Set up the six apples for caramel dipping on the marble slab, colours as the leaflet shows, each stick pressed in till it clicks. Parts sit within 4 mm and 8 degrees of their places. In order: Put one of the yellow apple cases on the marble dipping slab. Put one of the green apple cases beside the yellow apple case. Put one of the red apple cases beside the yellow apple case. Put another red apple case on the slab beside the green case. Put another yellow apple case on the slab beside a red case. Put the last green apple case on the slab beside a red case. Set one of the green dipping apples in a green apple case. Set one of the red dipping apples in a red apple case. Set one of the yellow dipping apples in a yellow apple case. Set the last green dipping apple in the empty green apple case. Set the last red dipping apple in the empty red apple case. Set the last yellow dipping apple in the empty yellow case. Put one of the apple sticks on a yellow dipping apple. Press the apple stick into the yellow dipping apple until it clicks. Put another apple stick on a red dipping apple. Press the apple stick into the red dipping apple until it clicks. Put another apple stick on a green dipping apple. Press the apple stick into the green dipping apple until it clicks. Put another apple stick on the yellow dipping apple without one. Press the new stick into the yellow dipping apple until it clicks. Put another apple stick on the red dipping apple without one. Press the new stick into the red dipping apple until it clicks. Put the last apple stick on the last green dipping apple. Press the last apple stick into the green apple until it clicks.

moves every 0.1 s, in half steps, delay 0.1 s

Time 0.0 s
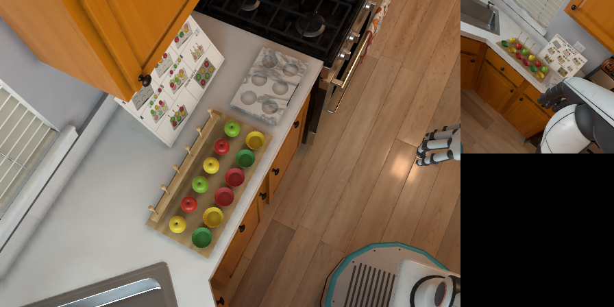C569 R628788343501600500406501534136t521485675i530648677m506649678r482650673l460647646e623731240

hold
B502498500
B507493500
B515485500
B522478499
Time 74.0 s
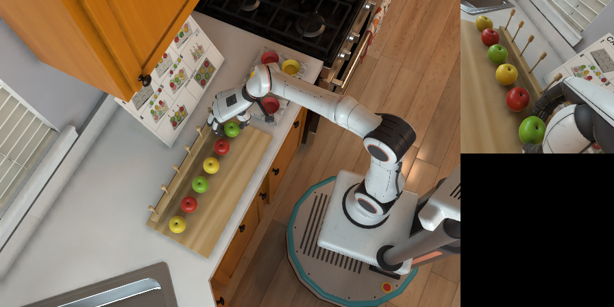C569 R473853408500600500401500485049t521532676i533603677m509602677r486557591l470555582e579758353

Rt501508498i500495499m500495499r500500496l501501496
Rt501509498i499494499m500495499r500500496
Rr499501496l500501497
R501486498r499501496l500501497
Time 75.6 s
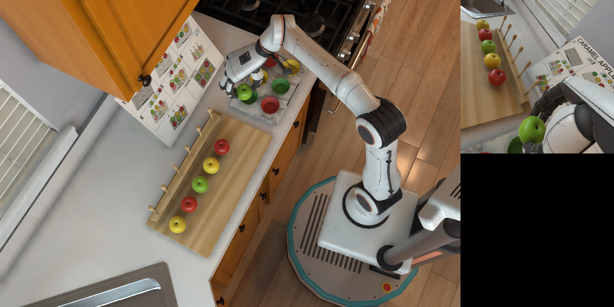C569 R487838439500600499403500475048t522532676i533602678m509601677r485560580l469559573e575762368

R507532508
R501516498
hold
R501498498
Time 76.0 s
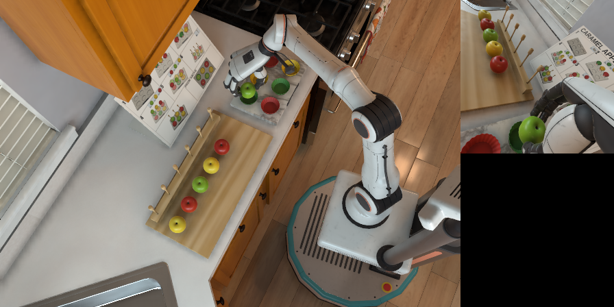C569 R488844442500600500403500475048t522532676i533602678m509601677r485560580l469559573e574762369

hold
R501502498
R504520497
R505536498
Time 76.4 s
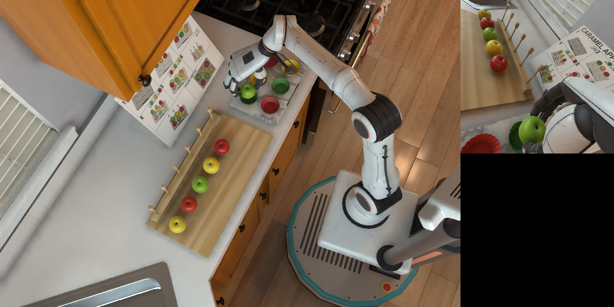C569 R488845442500600500403500475048t522532676i533602678m509601677r485560580l469559573e574762369

R504536500
R504524500
R503510499
hold
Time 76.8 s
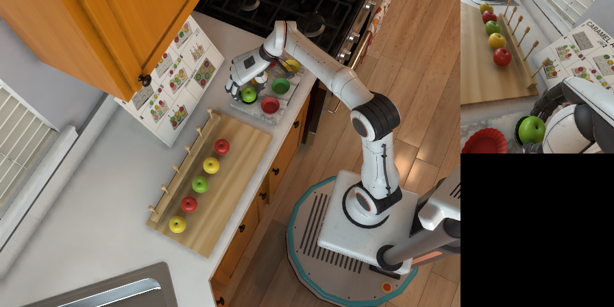C569 R489852442500600500403500475048t522532676i533602678m509601677r485560580l469559573e574763370

R501498498
hold
Rt500507499i500496499m500497499r500501499
R501500498t500502500i500499500m500499500
Rt500499500i500501500m500501500r500499500
Rt500499500i500502500m500502500r500499500
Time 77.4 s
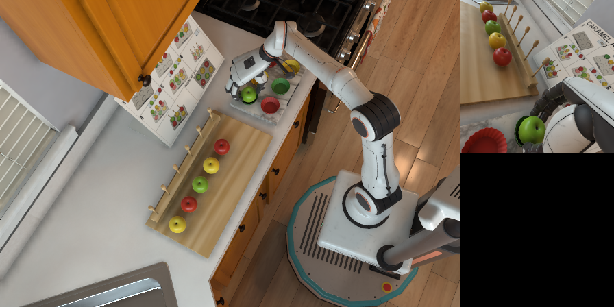C569 R489852442500600500403500475049t521531676i534602678m509601678r486561579l469559572e574763370

Rt500499500i500502500m500502500
Rt500498500i500503500m500503500
R501498498t500494500i500505500m500506500r500500502l500499502
R501486498t500492500i500506500m500507500r500499505
R501468498t500494500i500505500l501497507
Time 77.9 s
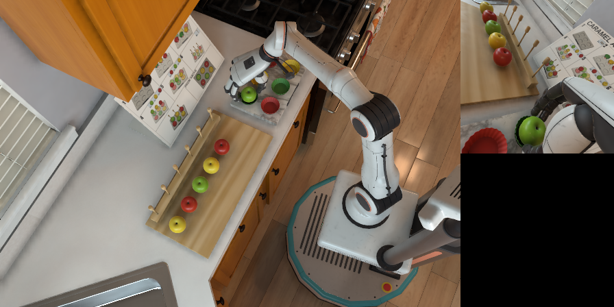C569 R489852442500600500403500475059t521526676i534607678m509607678r486559581l468559574e574763370

R501438498r500498509l501499504
R498418495l501498507
R491418475r500499506l501499506
R476432451498502499500r500500503l501498504
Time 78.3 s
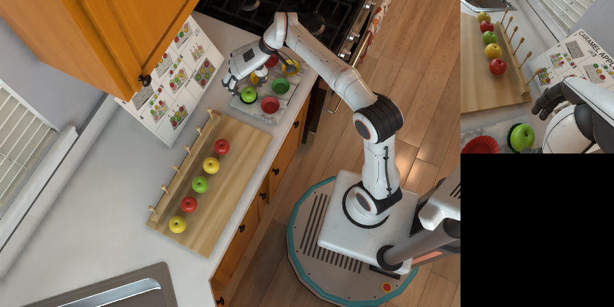C569 R488838441500600500403500475067t521522676i534611678m509611678r486557591l469556581e575762368

R464462428498504499500r500500502l501500502
R458486414500504500500
R456498408500504500500r500500501
R455498410499506502500
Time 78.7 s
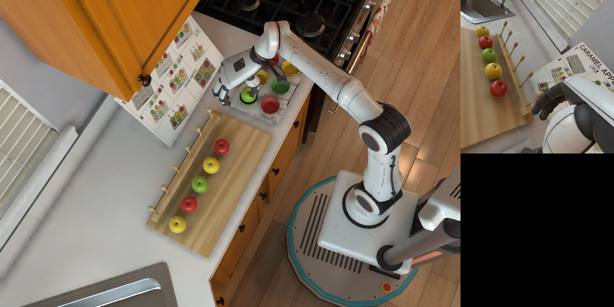C569 R479831423501600500402501478067t521522676i534611678m509611678r486557593l470555584e578759357

R455498410499506502500
R456498408499504502500
R456498408499504502500
R458504414499506502500
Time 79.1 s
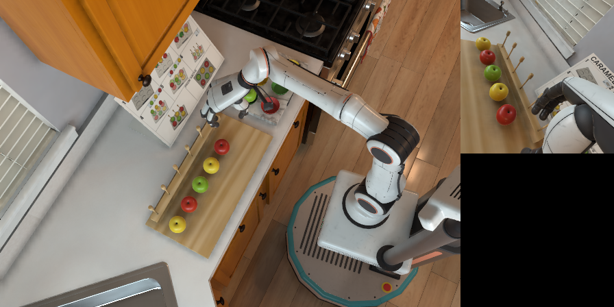C569 R470831405501600500402501482067t521522676i534611678m509611678r486557594l470555584e581758351

R465528429
R476552451499502502500
R488552476
R498536495
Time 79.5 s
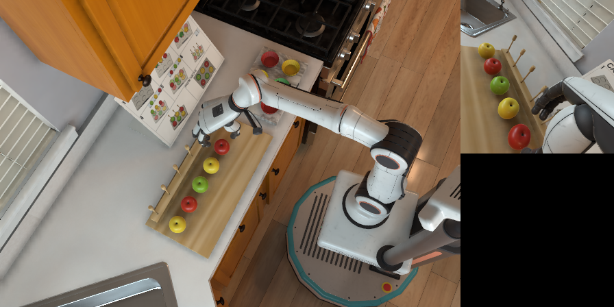C569 R463840391501600500401501485067t521522676i534611678m509611678r486557594l470555584e582757348

R504518502
hold
R502500501
hold
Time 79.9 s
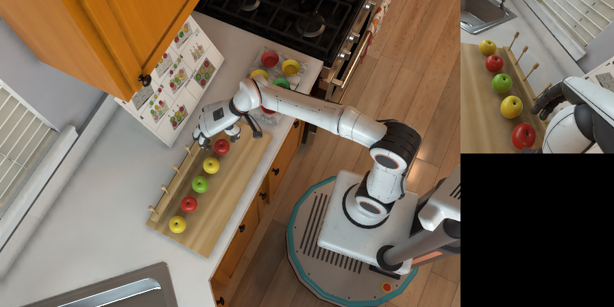C569 R463842391500600500401500484067t521522676i534611678m509611678r486557594l470555584e582757348

hold
hold
R502498501
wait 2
R502524501
R502548501
